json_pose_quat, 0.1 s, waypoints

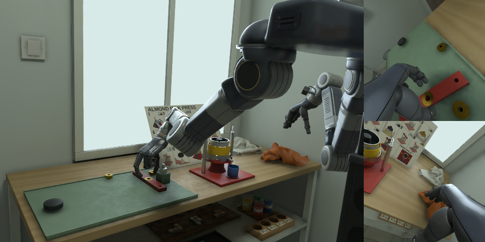R 415 -347 222, 0 0 -100, 100 0 0, 96, tips 15 -12 123, 21 106 124, 4 106 125, -13 107 122, -28 104 102. L 586 261 48, -1 0 -100, 13 -99 0, 52, tips 15 -13 125, 23 -80 125, 6 -80 125, -10 -40 67, -22 -39 60. Base. Camera -409 696 452, 85 -49 -18, -49 -87 6
{"right": {"position": [0.415, -0.347, 0.222], "rotation": [0.001, -0.707, -0.707, 0.001], "gripper": 0.096, "thumb": [0.015, -0.012, 0.123], "index": [0.021, 0.106, 0.124], "middle": [0.004, 0.106, 0.125], "ring": [-0.013, 0.107, 0.122], "little": [-0.028, 0.104, 0.102]}, "left": {"position": [0.586, 0.261, 0.048], "rotation": [0.001, -0.998, -0.064, 0.004], "gripper": 0.052, "thumb": [0.015, -0.013, 0.125], "index": [0.023, -0.080, 0.125], "middle": [0.006, -0.080, 0.125], "ring": [-0.010, -0.040, 0.067], "little": [-0.022, -0.039, 0.060]}, "base": [0.000, 0.000, 0.000]}

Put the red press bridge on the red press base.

{"left": {"position": [0.585, 0.260, 0.026], "rotation": [0.002, -0.998, -0.060, 0.003], "index": [0.023, -0.080, 0.126], "middle": [0.006, -0.081, 0.125], "ring": [-0.010, -0.040, 0.066], "little": [-0.021, -0.040, 0.059]}, "base": [0.000, 0.001, 0.000]}
